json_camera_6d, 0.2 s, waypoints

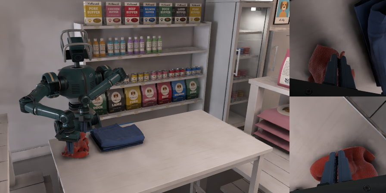R -416 308 1451, -1 94 33, -99 -6 16, 4. L -393 228 1659, -4 99 10, 99 5 -16, 4. Base. Camera 1723, 1 -95 -33
{"right": {"position": [-0.416, 0.308, 1.451], "rotation": [-0.168, 0.321, -0.932, -0.986, -0.063, 0.156], "gripper": 0.004}, "left": {"position": [-0.393, 0.228, 1.659], "rotation": [0.161, -0.091, 0.983, 0.986, 0.053, -0.157], "gripper": 0.004}, "base": [0.000, 0.000, 0.000]}

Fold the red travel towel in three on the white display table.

{"right": {"position": [-0.418, 0.278, 1.440], "rotation": [-0.154, 0.323, -0.934, -0.988, -0.058, 0.143], "gripper": 0.000}, "left": {"position": [-0.390, 0.206, 1.654], "rotation": [0.120, -0.097, 0.988, 0.992, 0.042, -0.116], "gripper": 0.000}, "base": [0.000, 0.000, 0.000]}
